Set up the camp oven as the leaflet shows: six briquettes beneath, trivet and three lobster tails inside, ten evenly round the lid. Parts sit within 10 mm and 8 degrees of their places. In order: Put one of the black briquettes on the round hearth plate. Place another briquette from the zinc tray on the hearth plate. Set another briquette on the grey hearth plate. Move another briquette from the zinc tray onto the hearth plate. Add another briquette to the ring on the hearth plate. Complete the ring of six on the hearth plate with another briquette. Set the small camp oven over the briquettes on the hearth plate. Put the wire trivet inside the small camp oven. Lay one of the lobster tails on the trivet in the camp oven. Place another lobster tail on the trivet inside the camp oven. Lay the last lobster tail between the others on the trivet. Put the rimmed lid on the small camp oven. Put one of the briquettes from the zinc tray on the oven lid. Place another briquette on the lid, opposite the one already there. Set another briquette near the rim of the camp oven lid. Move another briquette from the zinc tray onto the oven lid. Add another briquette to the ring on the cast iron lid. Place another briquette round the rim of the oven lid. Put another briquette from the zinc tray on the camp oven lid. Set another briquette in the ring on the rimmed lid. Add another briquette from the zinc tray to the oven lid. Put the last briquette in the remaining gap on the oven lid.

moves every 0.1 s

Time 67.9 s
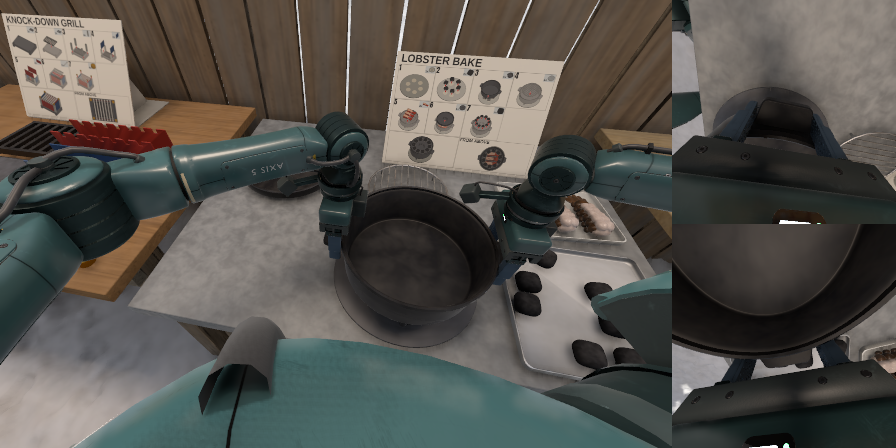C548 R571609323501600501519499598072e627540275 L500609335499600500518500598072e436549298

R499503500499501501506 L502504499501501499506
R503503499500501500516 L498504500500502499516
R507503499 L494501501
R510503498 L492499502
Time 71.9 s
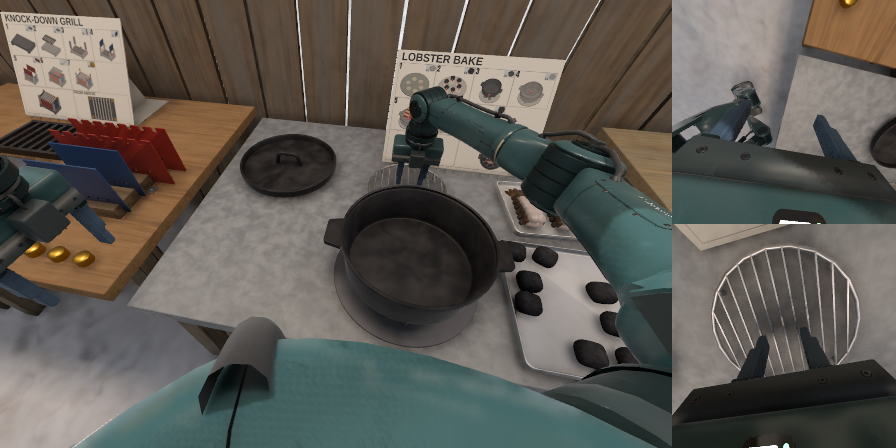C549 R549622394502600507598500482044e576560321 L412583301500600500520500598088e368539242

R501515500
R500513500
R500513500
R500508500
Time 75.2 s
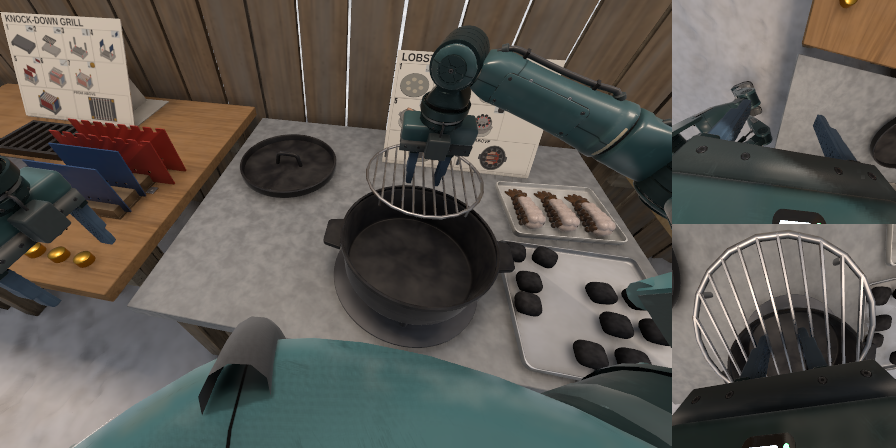C549 R541588352502600508598499481040e601550310 L412583301500600500520500598088e368539242

R490501448
R490503451499499501500
R491506457
R493508468e506500495
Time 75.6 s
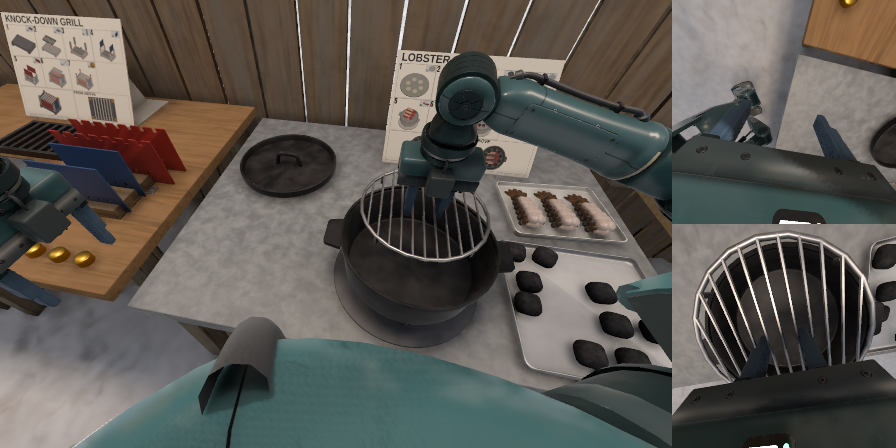C549 R537589333501600508598500482040e605552306 L412583301500600500520500598088e368539242

R496509480
R498506490
hold
hold
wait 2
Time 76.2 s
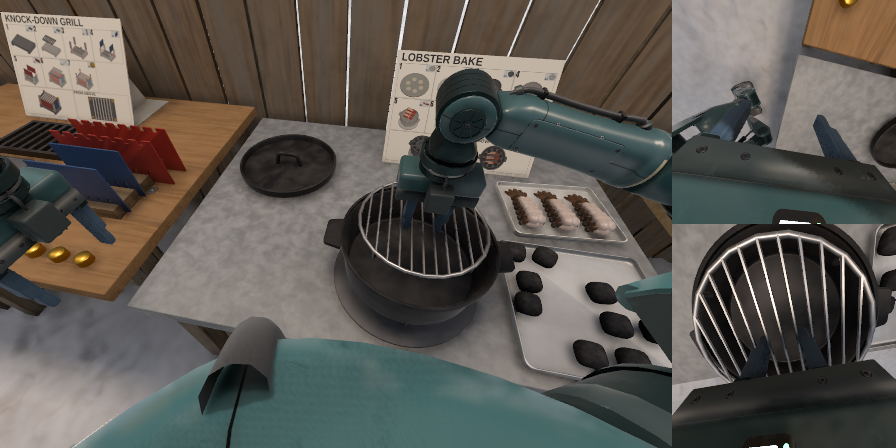C549 R536591329501600507598500482040e606552305 L412583301500600500520500598088e368539242

R499500500
hold
hold
R500500500
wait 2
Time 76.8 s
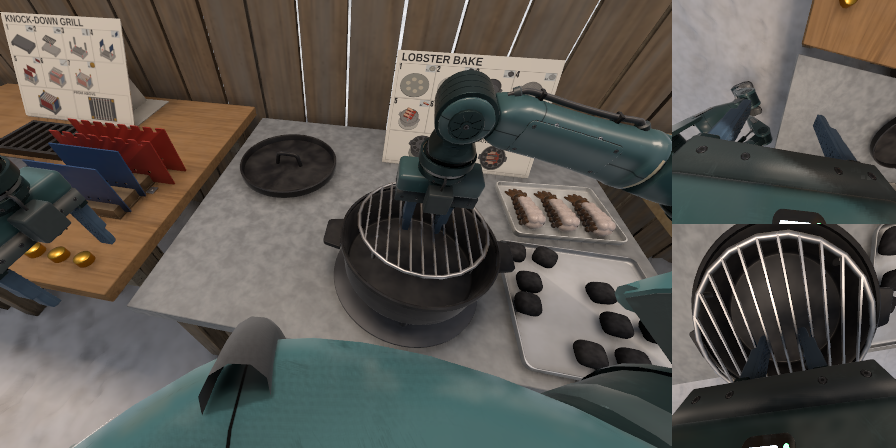C549 R536592329501600507598500482040e606552305 L412583301500600500520500598088e368539242

R500508499
R500517499
R500528499
R500534499
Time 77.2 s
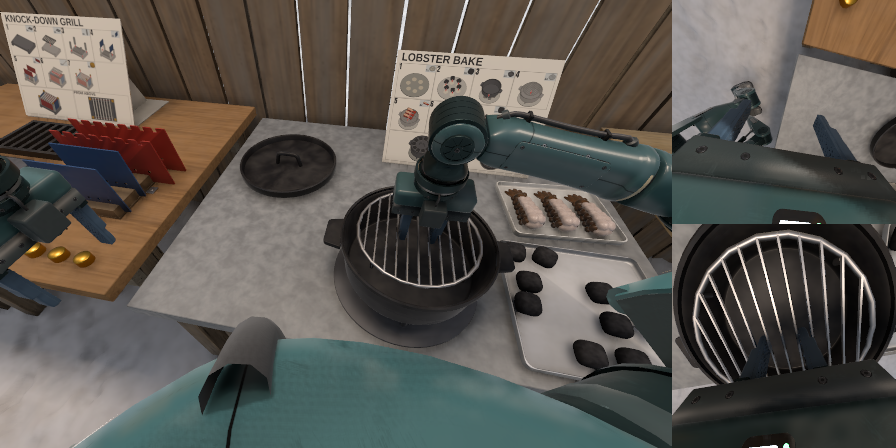C549 R536601329501600507598500482040e607554304 L412583301500600500520500598088e368539242

R500537499
R500534500
R500527500
R500519500
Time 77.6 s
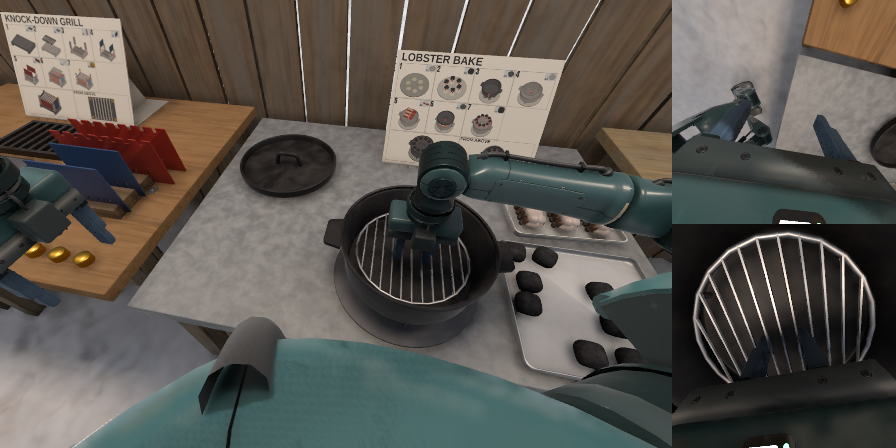C549 R536614329501600507598500482040e607559302 L412583301500600500520500598088e368539242

R499513499
R500509499
R500505500
R500503500500500500510
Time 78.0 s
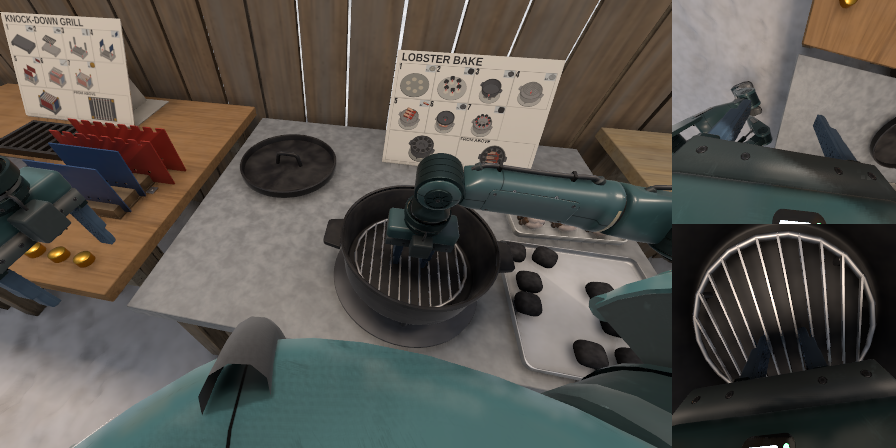C549 R536618329502600507598500482040e607561301 L412583301500600500520500598088e368539242

R500501500500500500505
hold
hold
hold
hold
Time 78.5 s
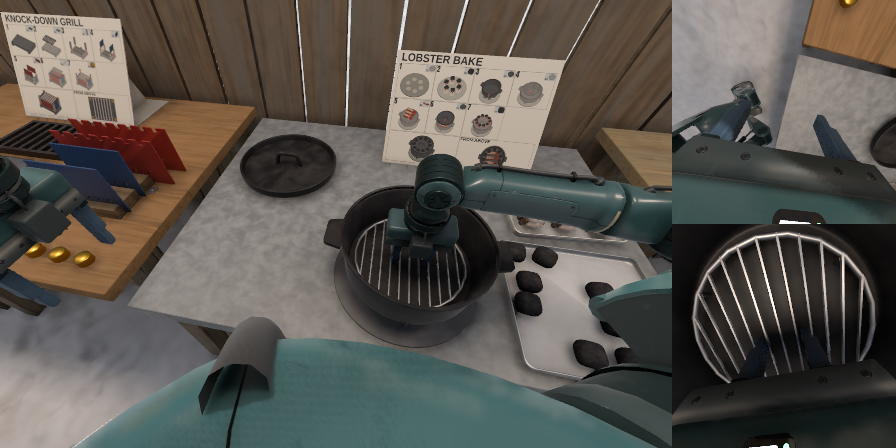C549 R536618329501600507598500482045e607561301 L412583301500600500520500598088e368539242

R500491500 L491496499
R500482501500497500500 L479493499
R500477502500488499500 L465494498
R500476503499479498503 L454498496
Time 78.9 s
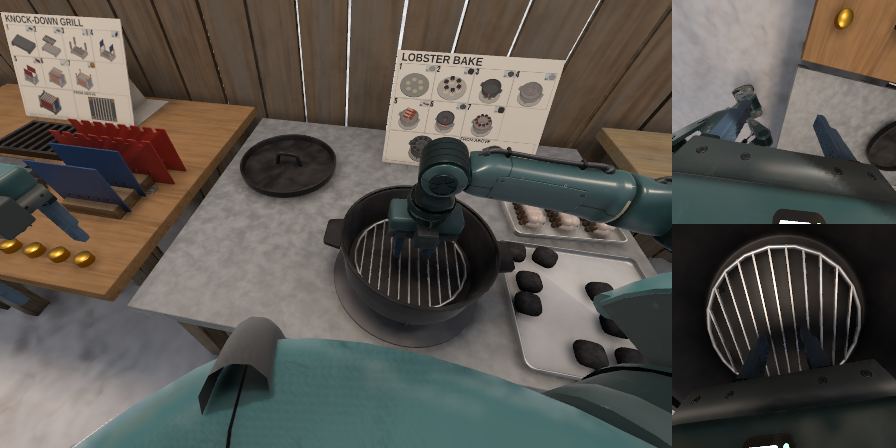C549 R536611329501600507600499493045e607559302 L401581300500600500520500598088e367539237

R500475504499471498500 L450500496
R501472506499467498500 L452502496
R502472508500466498500e500483505 L463504497501500501500
R502473511500465498500e499485505 L476506498
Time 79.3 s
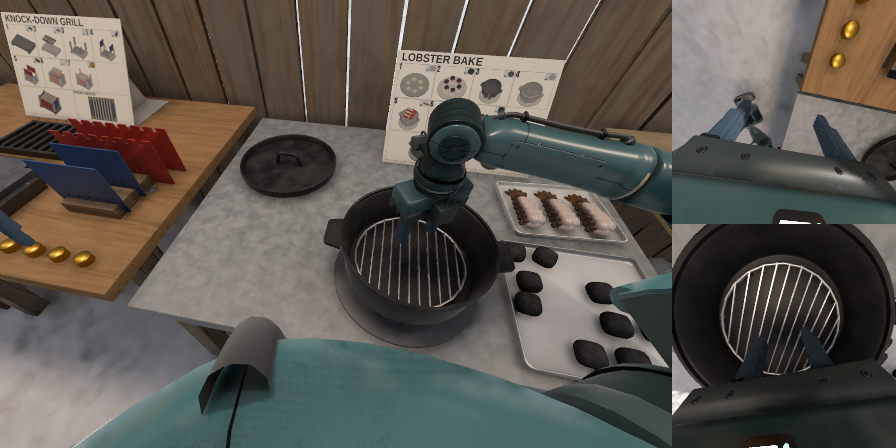C549 R537599332501600507591496540048e607553304 L384582299500600501520499598088e365539228

R503474514499465498500 L488504499
R503475517499465497503 L496502500
R503478520500464497500
R504481523500465498504
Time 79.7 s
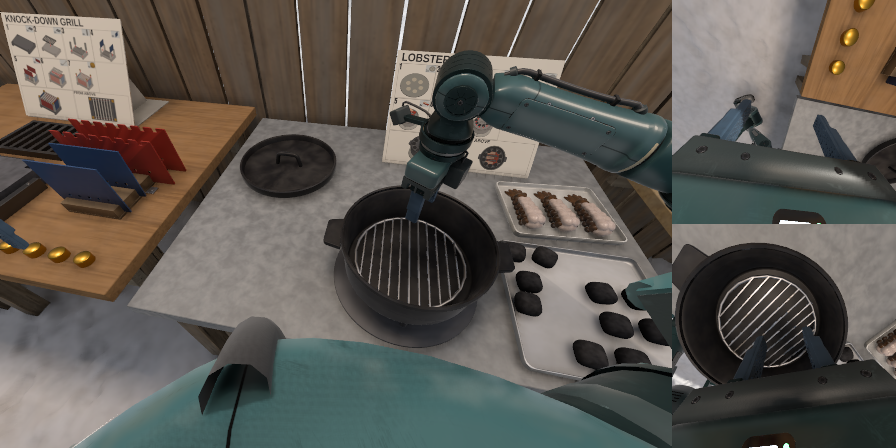C549 R538589340501600507559494580052e605549306 L382583299500600501520499598088e365539226

R505484525499465498500
R505487527500465497500
R505491528500464497500
R505494529500464498500
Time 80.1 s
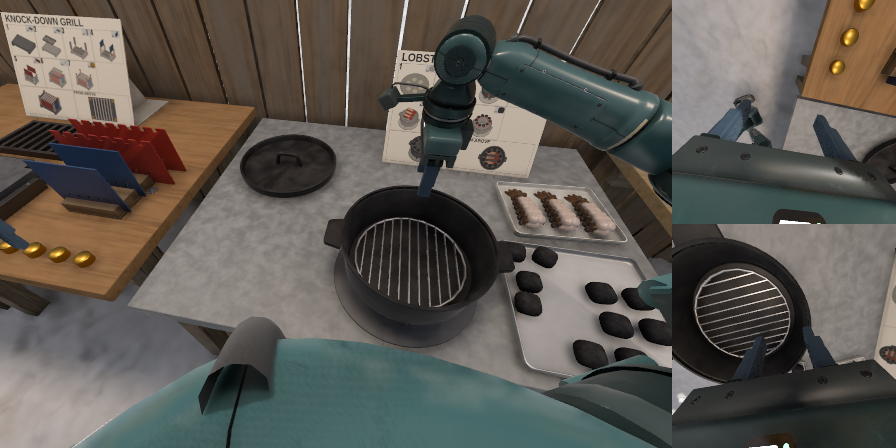C549 R540584351501600507512493599052e602547309 L382583299500600501520499598088e365539226

R505497530500465498500
R505498531500464498504e492494507
R505499530500465497500
R505500529500465497504
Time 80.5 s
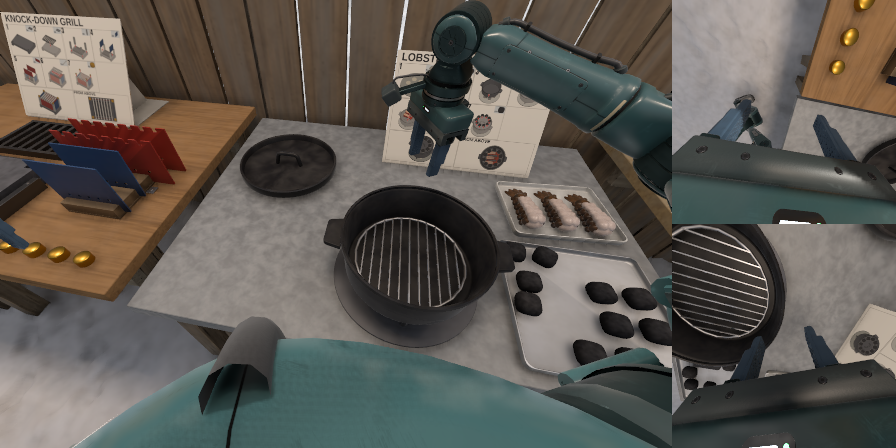C549 R542583364501600506461494592057e598545313 L382583299500600501520499598088e365539226

R506500530500464498500
R506500530500464498500
R505500530500465498500
R505501530500465497500
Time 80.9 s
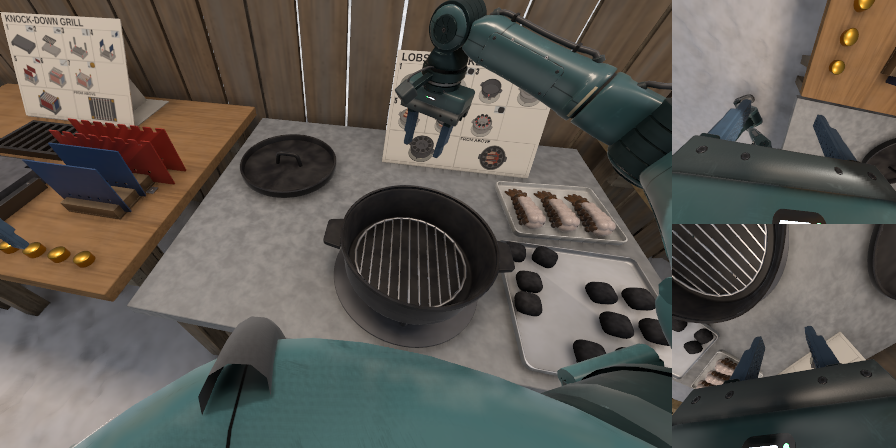C549 R545583377500600506421497561057e593544316 L382583299500600501520499598088e365539226

R505502530501465498500
R505503528501466498500
R504505523500470498500
R503506518500476498500
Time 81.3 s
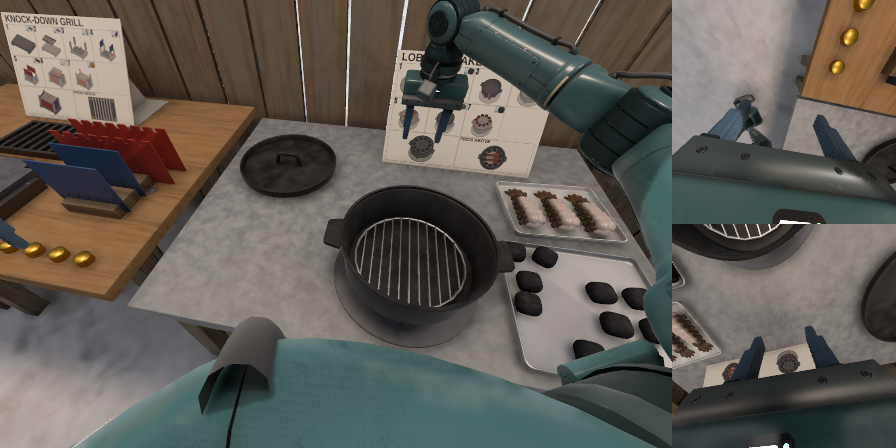C549 R547585387501600506402499519057e585543320 L382583299500600501520499598088e365539226

R502504510500486499500
hold
hold
hold
hold
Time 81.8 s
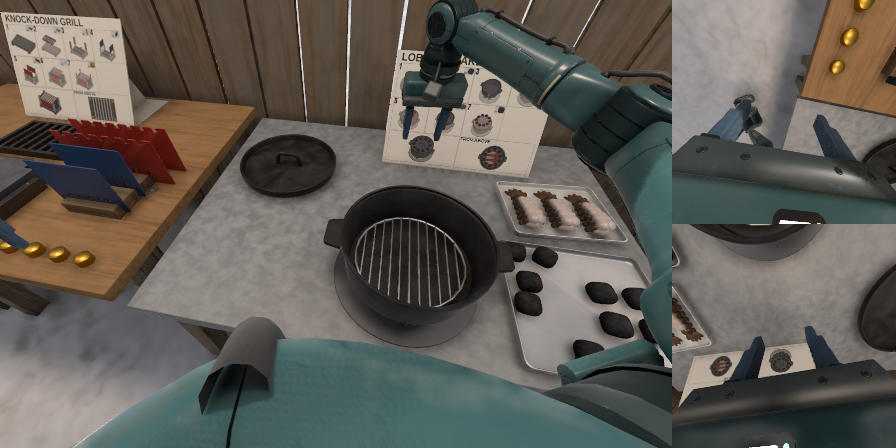C549 R547585389501600506401500511057e583543321 L382583299500600501520499598088e365539226

B499498500
B497494500
B495489500
B493484500
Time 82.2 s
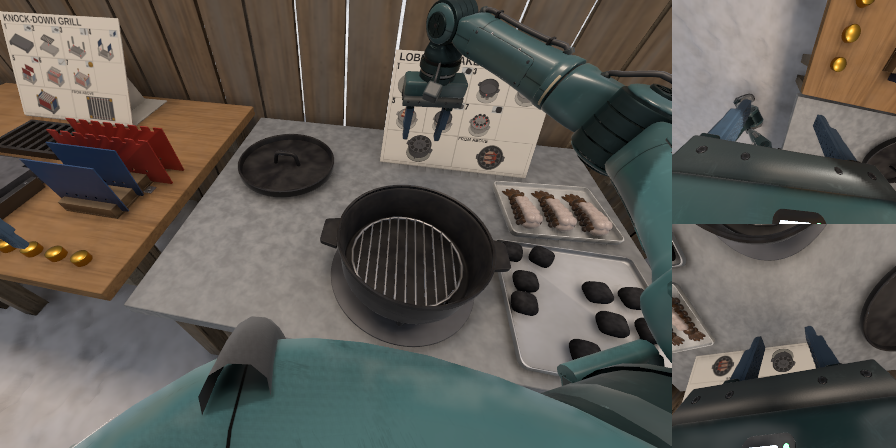C549 R547585389501600506401500511057e584543321 L382583299500600501520499598088e365539226

B491480500
B489476500
B487473500
B486469500
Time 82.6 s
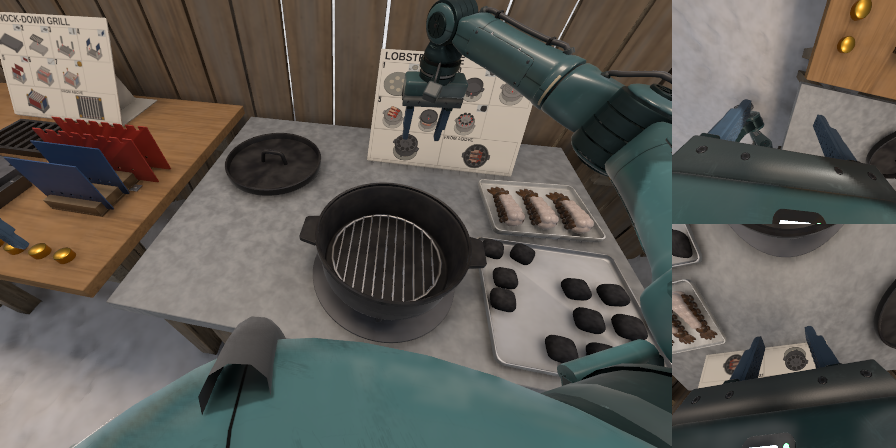C549 R547585389501600506401500511057e583543321 L382583299500600501520499598088e365539226

B485467500
B484465500
B483463500
B482462501
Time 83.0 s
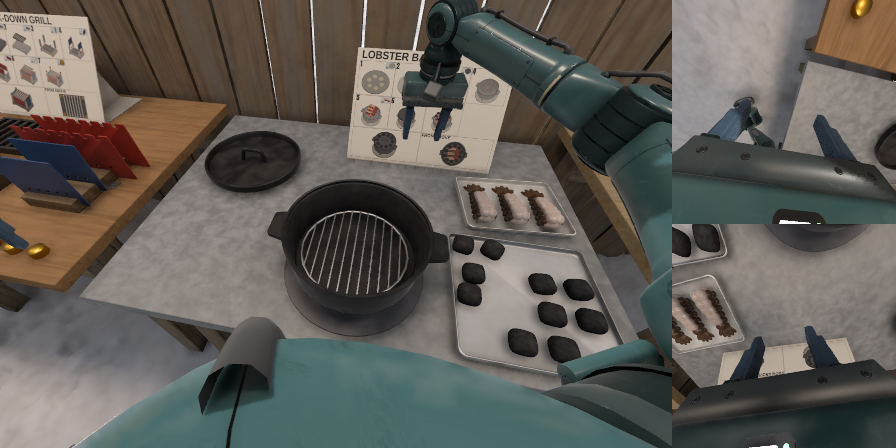C549 R547585389501600506401500511057e584543321 L382583299500600501520499598088e365539226

B482461501
B482461500
B483462500
B484464500
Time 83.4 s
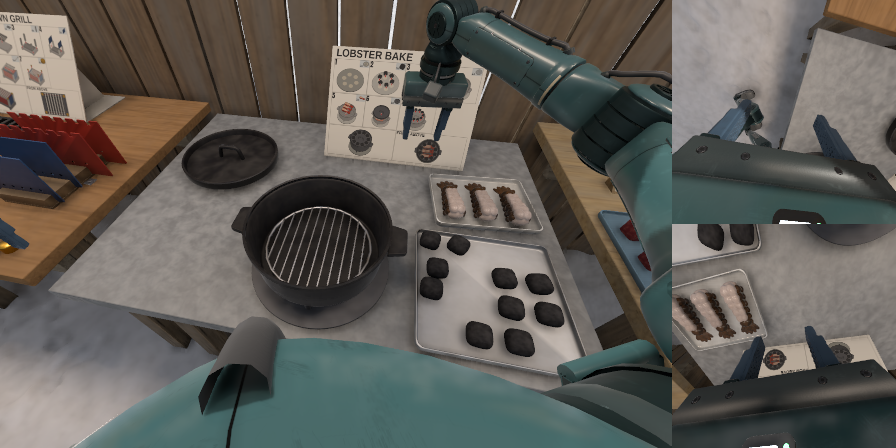C549 R547585389501600506401500511057e583543321 L382583299500600501520499598088e365539226

B484466500
B485468500
B486470500
B488473500
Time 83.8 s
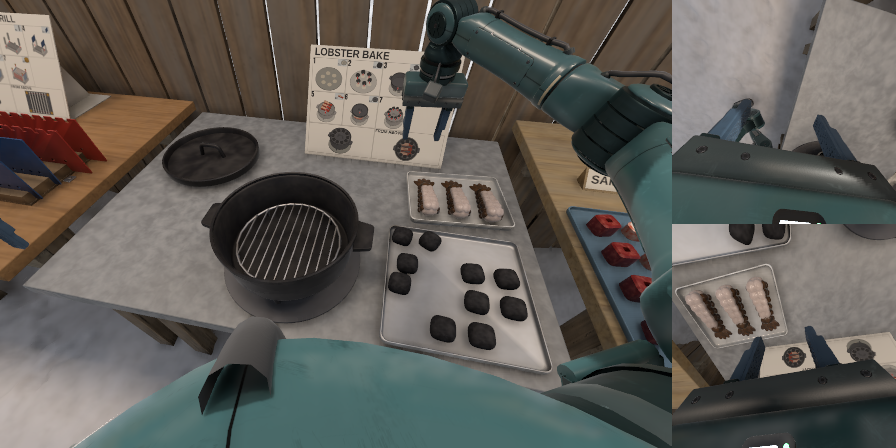C549 R547585389501600506401500511057e583543321 L382583299500600501520499598088e365539226

B489477500
B491481501
B493485501
B496490500
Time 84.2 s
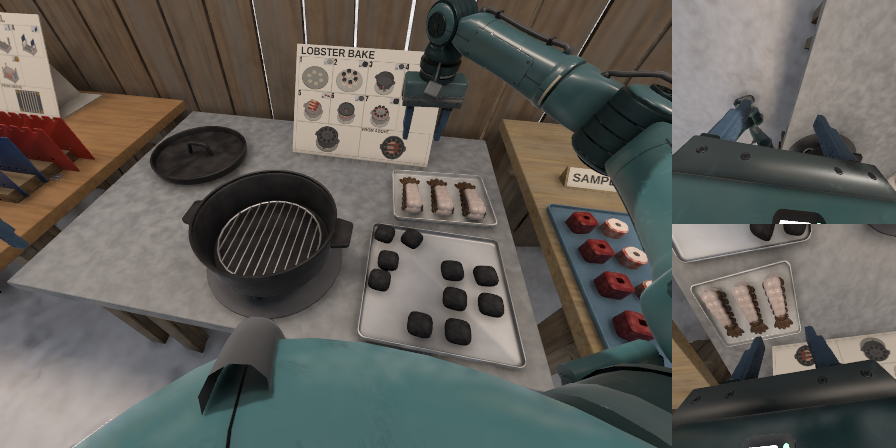C549 R547585389501600506401500511057e583543321 L382583299500600501520499598088e365539226

B498494500
hold
hold
hold
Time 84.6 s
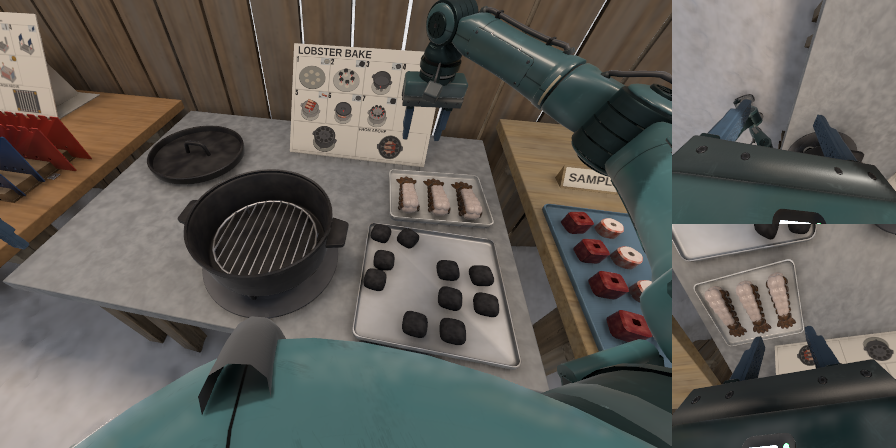C549 R547585389501600506401500511057e583543321 L382583299500600501520499598088e365539226

hold
hold
R500509500
R500520500
